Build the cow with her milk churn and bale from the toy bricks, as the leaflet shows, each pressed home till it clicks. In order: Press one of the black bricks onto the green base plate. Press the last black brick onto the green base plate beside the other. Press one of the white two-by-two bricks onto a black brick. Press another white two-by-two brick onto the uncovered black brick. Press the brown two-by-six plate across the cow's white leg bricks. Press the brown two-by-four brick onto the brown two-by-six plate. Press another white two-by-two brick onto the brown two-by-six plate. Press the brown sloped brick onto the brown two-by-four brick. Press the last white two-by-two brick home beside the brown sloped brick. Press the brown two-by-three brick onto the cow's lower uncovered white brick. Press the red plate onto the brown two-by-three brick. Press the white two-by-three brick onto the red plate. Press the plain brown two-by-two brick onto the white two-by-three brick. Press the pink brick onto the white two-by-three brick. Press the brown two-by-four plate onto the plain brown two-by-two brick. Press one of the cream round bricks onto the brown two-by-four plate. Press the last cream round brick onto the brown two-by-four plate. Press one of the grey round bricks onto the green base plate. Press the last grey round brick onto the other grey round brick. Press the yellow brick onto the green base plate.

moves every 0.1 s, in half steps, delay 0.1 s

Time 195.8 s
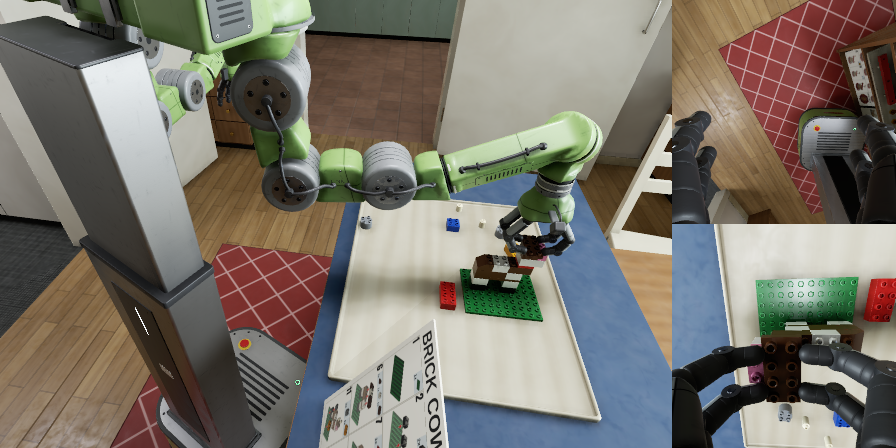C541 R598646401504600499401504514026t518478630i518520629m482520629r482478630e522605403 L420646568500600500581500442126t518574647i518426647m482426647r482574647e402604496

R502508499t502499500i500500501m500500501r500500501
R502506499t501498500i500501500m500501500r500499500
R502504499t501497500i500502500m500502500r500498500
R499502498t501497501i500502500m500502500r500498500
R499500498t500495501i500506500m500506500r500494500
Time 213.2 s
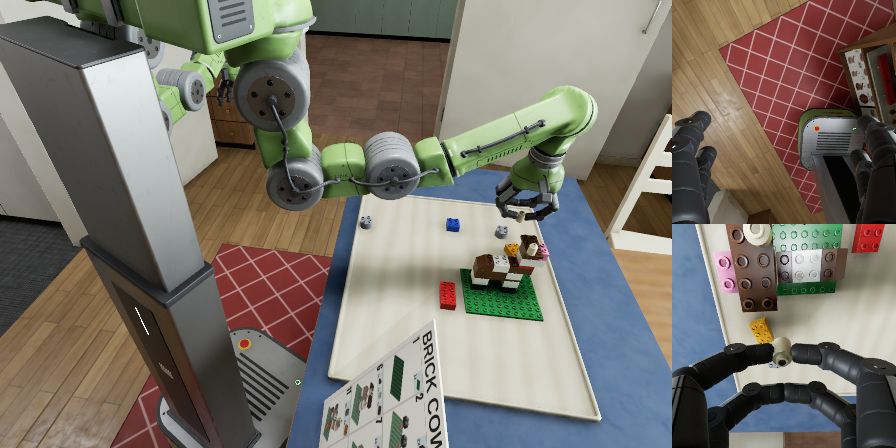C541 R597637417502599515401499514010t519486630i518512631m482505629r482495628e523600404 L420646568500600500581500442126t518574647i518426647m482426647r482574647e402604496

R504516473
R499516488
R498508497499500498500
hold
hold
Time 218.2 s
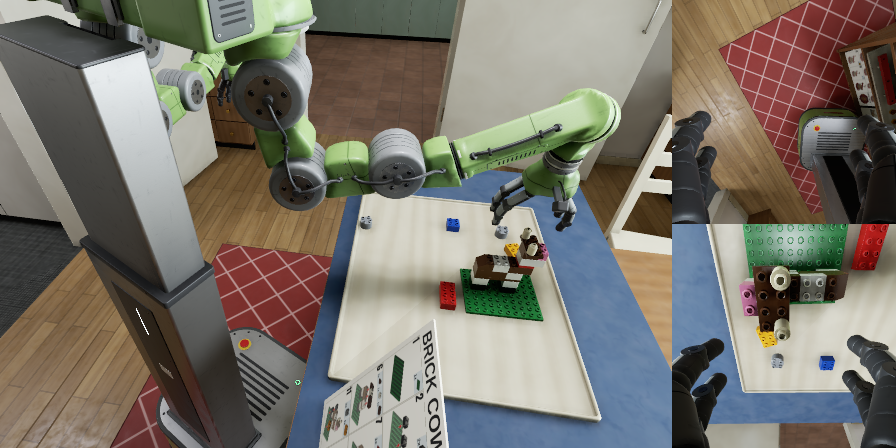C541 R599633414501598521401499512105t518440647i518562647m482561647r482438647e524597402 L420646568500600500581500442126t518574647i518426647m482426647r482574647e402604496

R504514534504504499500t500504500i500489500m500489500r500511500e505504511
R507518539t500504500i500489500m500489500r500511500
R508524540503504498500t500505500i500489500m500489500r500511500
R508528543t500507500i500489500m500489500r500511500
R506532544503504498500t500508500i500489500m500489500r500511500
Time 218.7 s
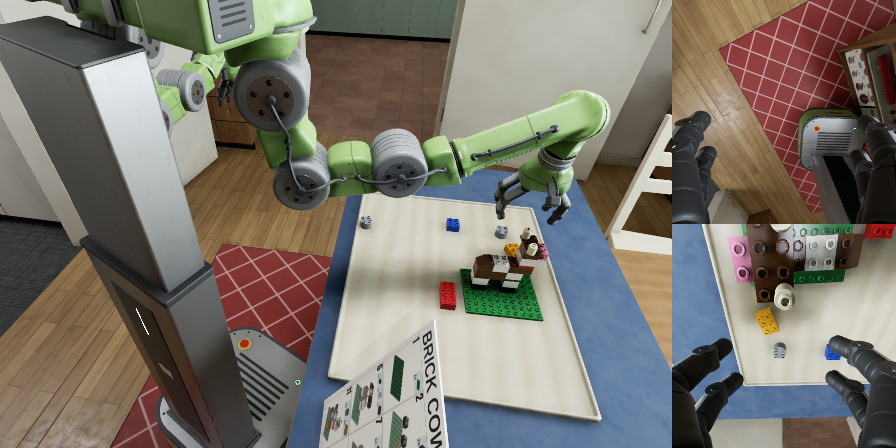C541 R601638424502597523401499515081t518448647i518545647m482545647r482455647e525601406 L420646568500600500581500442126t518574647i518426647m482426647r482574647e402605496

R507532546503504498500t500509500i500488500m500488500r500511500
R508534543503504498500t500509500i500489500m500489500r500511500
R509534542503504498500t500508500i500495500m500495500r500505500
R508534540503504498500t500509500i500496500m500496500r500504500
R506536542504504499500t500503500i500495499m500495499r500505499
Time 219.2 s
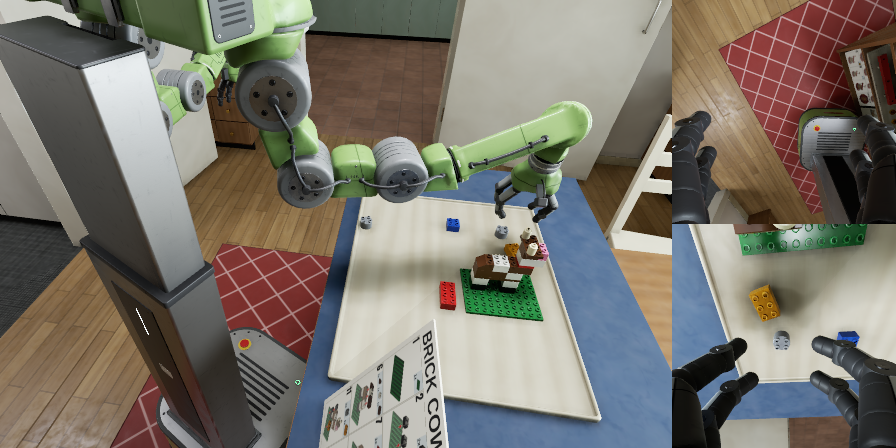C541 R603646434504597525402499518057t518461647i518533647m482533647r482467647e527606409 L420646568500600500581500442126t518574647i518426647m482426647r482574647e402605496

R505536540t500513497i500478494m500478494r500522494
R507536539503502498500t500504500i500499500m500500499r500501500
R506536537503504498500t500509498i500493498m500493498r500507498
R506536534503504498500t500499501i500511502m500511502r500490502
R504536531m500507502
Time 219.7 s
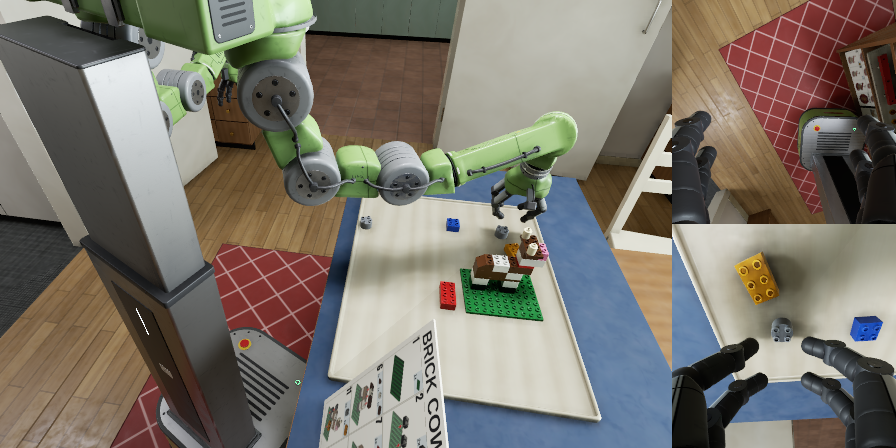C541 R606656445505596528402499521035t518472645i518523645m482523645r482477645e528611414 L420646568500600500581500442126t518574647i518426647m482426647r482574647e402605496

R504534527503502498500t500497501
R503530522
R501528516
R501524512501502497500m500501500
R500522507
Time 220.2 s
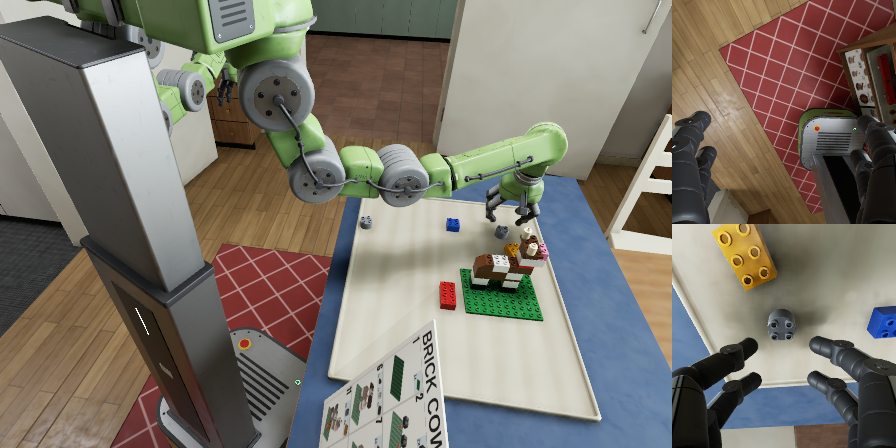C541 R607663451505596529402499522046t518469646i518531646m482530647r482470646e528613416 L420646568500600500581500442126t518574647i518426647m482426647r482574647e402605496

R501518504
R499514503
R498508501
hold
hold
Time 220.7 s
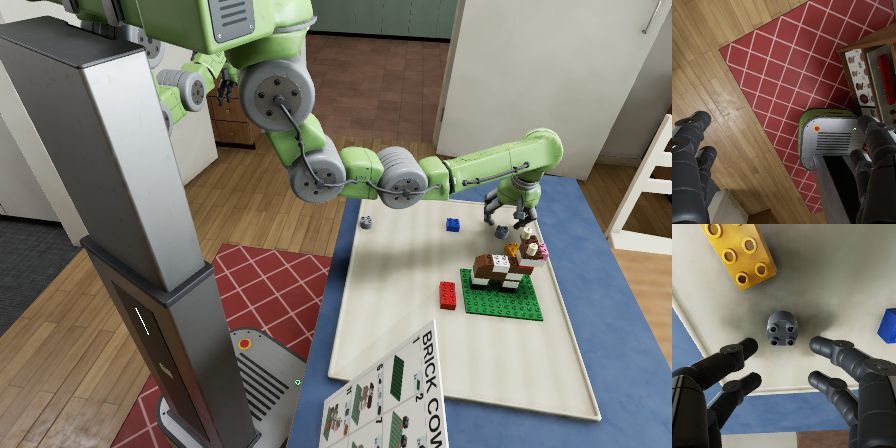C541 R607667452507596529403500523046t518469646i518531646m482531647r482470646e528615416 L420646568500600500581500442126t518574647i518426647m482426647r482574647e402605496

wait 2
R501504497
R501508494
R499516496
R498522497
R499522498
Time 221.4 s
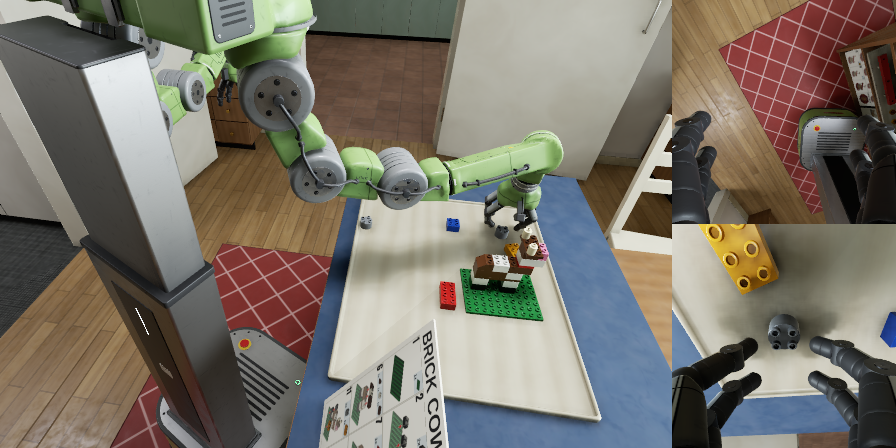C541 R608669451507596529403500523046t518469646i518531646m482531647r482470646e528616416 L420646568500600500581500442126t518574647i518426647m482426647r482574647e402605496

R500518500
R497512499
hold
hold
hold
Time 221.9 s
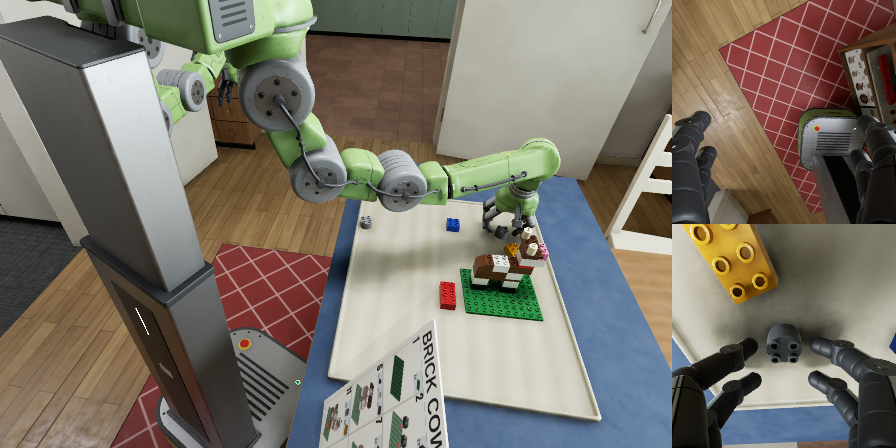C541 R608672451507596529403500523046t518469646i518531646m482531647r482470646e528616416 L420646568500600500581500442126t518574647i518426647m482426647r482574647e402605496

hold
Rt500502500i500498500m500497500r500502500
Rt500505500i500496500m500495500r500504500
Rm500495500r500504500
Rt500505500i500496500m500495500r500504500
Rt500504500i500496500m500495500r500504500
Rt500504500i500496500m500495500r500504500
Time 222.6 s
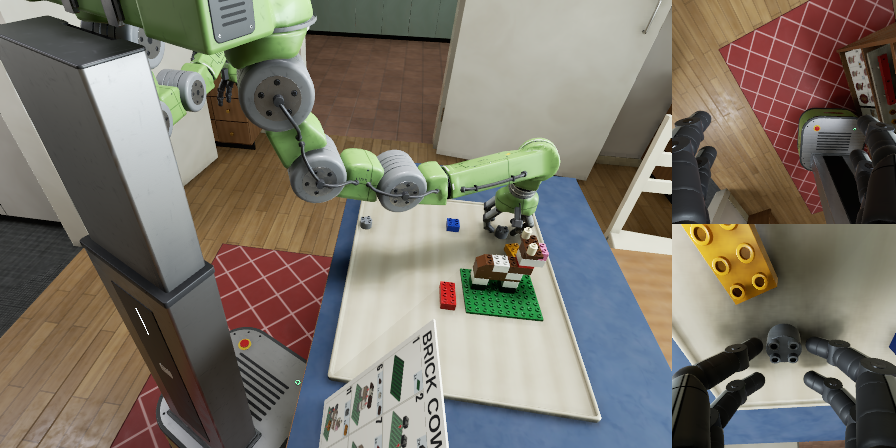C541 R608672451507596529403500523037t518475646i518527646m482526647r482474646e528616416 L420646568500600500581500442126t518574647i518426647m482426647r482574647e402605496

Rt500504500i500496500m500495500r500504500
Rt500504500i500496500m500495500r500504500
Rt500499500i500501500m500495500r500504500
Rt500499500m500495500r500504500
Rm500495500r500504500
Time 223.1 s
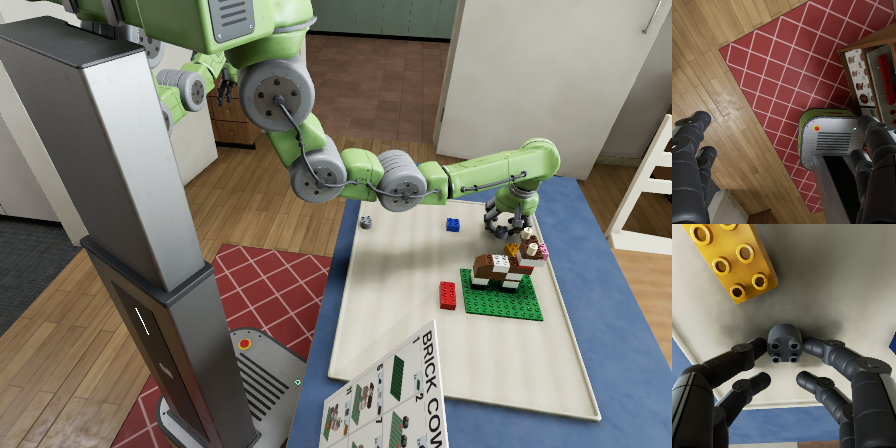C541 R608672451507596529403500523030t518478647i518524646m482518647r482480646e528616416 L420646568500600500581500442126t518574647i518426647m482426647r482574647e402605496

Rm500495500r500504500
Rm500495500r500504500
Rm500495500r500504500
Rm500495500r500504500
Rm500495500r500504500
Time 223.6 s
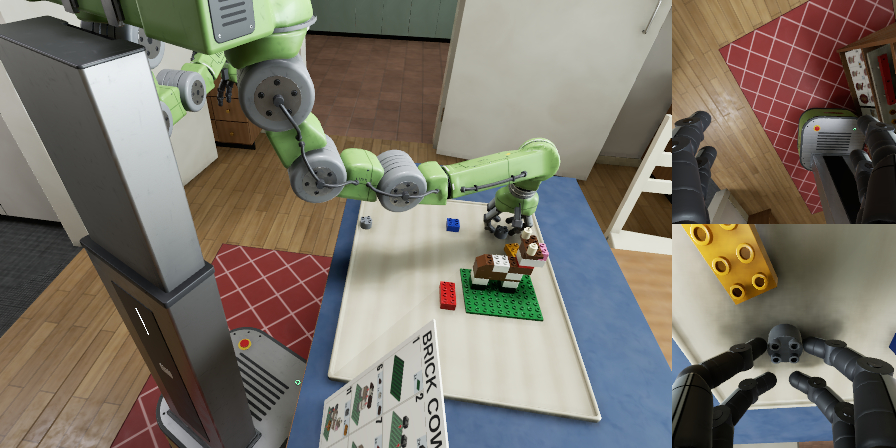C541 R608672451507596529403500523031t518478647i518525646m482511647r482485646e528616416 L420646568500600500581500442126t518574647i518426647m482426647r482574647e402605496

Rm500495500r500504500
Rm500496500r500504500
Rm500497500r500504500
Rr500504500
Rr500505500
